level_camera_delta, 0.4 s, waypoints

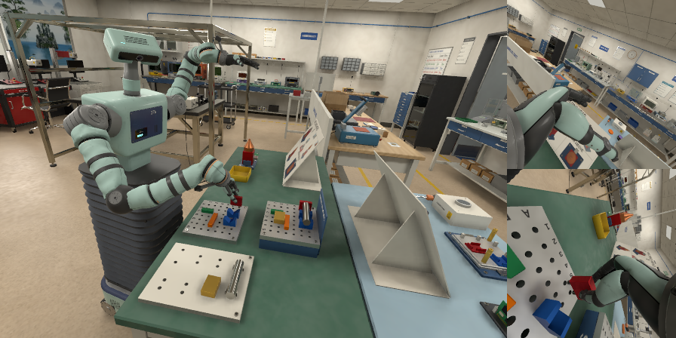R -34 488 802, 46 89 -7, 17 -1 99, 3, tips 13 29 104, 13 50 105, 5 38 52. L -15 15 1155, 70 28 -65, -68 0 -73, 81, tips 13 10 103, 18 -89 104, 3 -89 105. Base. Camera 548, 3 41 91, 100 -7 0

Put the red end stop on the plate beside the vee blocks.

R500502499501499500497t501511496i501490497m500499501 L500500500 B500500500
